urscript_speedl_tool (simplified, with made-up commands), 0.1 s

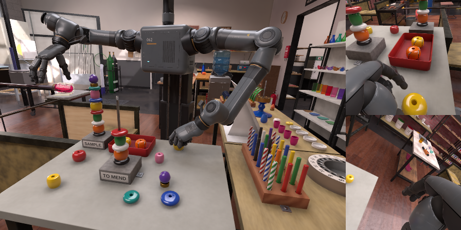R -472 93 729, 0 100 0, -43 0 -90, 96, tips 17 -13 122, 29 106 123, 6 107 125, -18 107 121. L 43 358 717, -13 87 48, 91 -9 40, 39, tips 17 -8 124, 27 -83 125, 6 -44 75, -13 -40 66. Camera 401, 1 31 95, 100 -3 0

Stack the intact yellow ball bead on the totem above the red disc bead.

right: speedl(in_tool([0.000, 0.000, 0.000, 0.00, 0.00, 0.00]), a=5)
right: rq_move(0)
right: set_thumb([0.000, 0.000, 0.000])
right: set_index([0.000, 0.000, 0.000])
right: set_middle([0.000, 0.000, 0.000])
right: set_ring([0.000, 0.000, 0.000])
left: speedl(in_tool([-0.002, 0.001, 0.059, 0.00, 0.00, 0.00]), a=5)
left: rq_move(157)
left: set_thumb([0.000, 0.000, 0.000])
left: set_index([0.000, 0.000, 0.000])
left: set_middle([0.000, 0.000, 0.000])
left: set_ring([0.002, -0.004, 0.011])
